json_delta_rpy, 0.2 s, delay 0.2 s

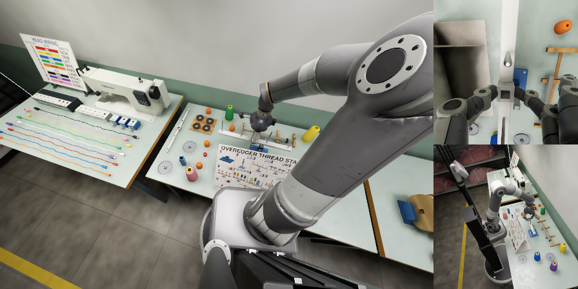R 454 -1 924, -6 1 -100, 97 -22 -6, 23, tips 0 -25 175, 30 103 173, 0 22 178, -30 103 173. Base. Camera 8 163 1568, 51 4 -86, 9 -100 0

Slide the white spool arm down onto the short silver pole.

{"arm": {"position": {"x": 5.9, "y": -26.3, "z": -2.2}, "rotation": {"roll": -0.4, "pitch": -0.9, "yaw": 0.1}, "grip": 0.05}}
